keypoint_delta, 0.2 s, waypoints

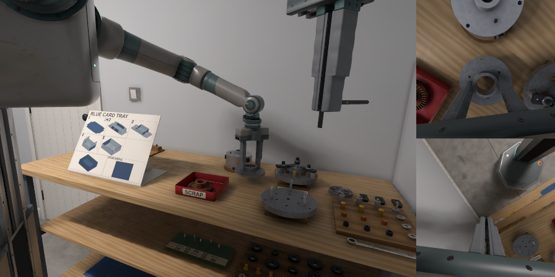R 156 19 317, 0 100 0, -42 0 91, 4. L 179 327 944, 0 100 0, 94 0 33, 58. Base. Camera 390, 0 21 98, 100 -1 0

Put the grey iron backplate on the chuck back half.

R500500500497501504501500495 L483436520489500500511500499 B500500500
